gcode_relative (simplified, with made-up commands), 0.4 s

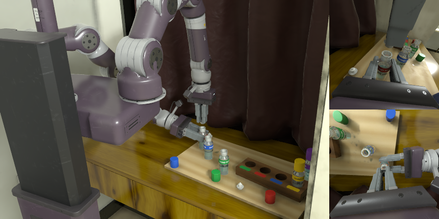R 419 -214 142, -1 0 -100, -2 100 0, 12. L 425 -215 67, 2 -96 -27, -100 -2 0, 33. Base. Camera -734 -704 770, 79 44 -42, 46 -88 -6

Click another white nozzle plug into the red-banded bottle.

T1 G91 G1 X-0.6 Y-0.3 Z-21.9 A0.0 B0.0 C0.0 S9.2
T2 G91 G1 X0.0 Y0.0 Z0.0 A0.0 B0.0 C0.0 S30.9
